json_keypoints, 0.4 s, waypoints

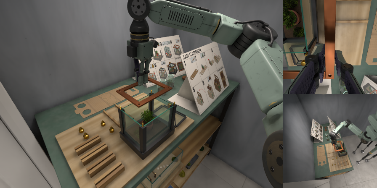R 703 -17 203, 2 -1 -100, 100 4 2, 18. Base. Camera 312 295 444, 66 -53 -53, -63 -77 -1
{"arm": {"points": [700.9, -16.3, 322.5, 684.0, -17.9, 202.3, 721.5, -16.4, 202.8]}, "base": [0.0, 0.0, 0.000]}

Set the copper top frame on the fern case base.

{"arm": {"points": [649.5, 15.0, 311.8, 639.2, 14.6, 191.8, 659.2, 15.6, 191.8]}, "base": [0.0, -0.1, 0.000]}
